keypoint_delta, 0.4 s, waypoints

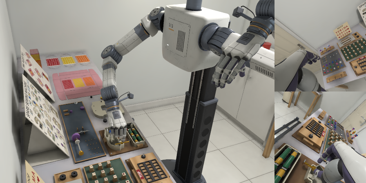R -43 795 990, 7 99 -10, 37 -12 -92, 7, tips 15 31 124, 15 63 125, 7 42 72, -10 41 63, -22 40 57. L 291 324 707, 0 100 0, 85 0 53, 96, tips 15 12 123, 21 -106 124, 4 -106 125, -13 -107 122, -28 -104 102. Base. Camera 859, 2 48 88, 100 -4 0

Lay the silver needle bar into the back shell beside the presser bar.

R442462520494500508498500500t500499500i500500500m500501502r500500503l500500502 L500500500 B500500500
